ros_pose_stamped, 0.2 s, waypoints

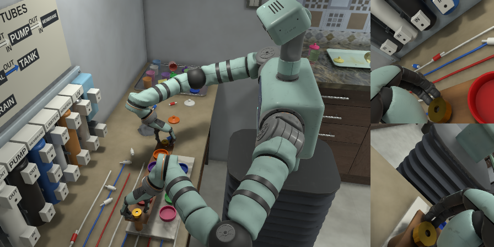R 430 -16 959, 0 0 -100, -100 6 0, 36, tips 12 15 105, 20 63 105, 5 64 105. L 430 335 959, 1 0 -100, -88 -47 -1, 36, tips 13 -15 104, 20 -63 105, 5 -63 105. Base. Camera 174 883 1727, 15 -79 -59, -98 -19 0
right_pose: {position: {x: 0.4301, y: -0.0165, z: 0.9594}, orientation: {x: -0.686, y: 0.728, z: 0.001, w: 0.001}}
right_gripper: {position: 0.0363}
right_thumb: {thumb_x: 0.0123, thumb_y: 0.0147, thumb_z: 0.1045}
right_index: {index_x: 0.0199, index_y: 0.0634, index_z: 0.1054}
right_middle: {middle_x: 0.0054, middle_y: 0.0638, middle_z: 0.1055}
left_pose: {position: {x: 0.4304, y: 0.3353, z: 0.9595}, orientation: {x: -0.859, y: 0.513, z: -0.005, w: 0.000}}
left_gripper: {position: 0.0359}
left_thumb: {thumb_x: 0.0127, thumb_y: -0.0148, thumb_z: 0.1043}
left_index: {index_x: 0.0199, index_y: -0.0632, index_z: 0.1052}
left_middle: {middle_x: 0.0049, middle_y: -0.0634, middle_z: 0.1052}
base: {forward: 0.0000, left: 0.0000, turn_left: 0.000}

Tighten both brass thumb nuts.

right_pose: {position: {x: 0.4300, y: -0.0163, z: 0.9592}, orientation: {x: -0.684, y: 0.729, z: 0.000, w: 0.000}}
right_gripper: {position: 0.0367}
right_thumb: {thumb_x: 0.0125, thumb_y: 0.0143, thumb_z: 0.1045}
right_index: {index_x: 0.0198, index_y: 0.0636, index_z: 0.1054}
right_middle: {middle_x: 0.0054, middle_y: 0.0636, middle_z: 0.1055}
left_pose: {position: {x: 0.4304, y: 0.3358, z: 0.9592}, orientation: {x: -0.858, y: 0.514, z: -0.003, w: 0.000}}
left_gripper: {position: 0.0356}
left_thumb: {thumb_x: 0.0131, thumb_y: -0.0148, thumb_z: 0.1042}
left_index: {index_x: 0.0199, index_y: -0.0629, index_z: 0.1052}
left_middle: {middle_x: 0.0049, middle_y: -0.0634, middle_z: 0.1051}
base: {forward: 0.0000, left: 0.0001, turn_left: 0.000}
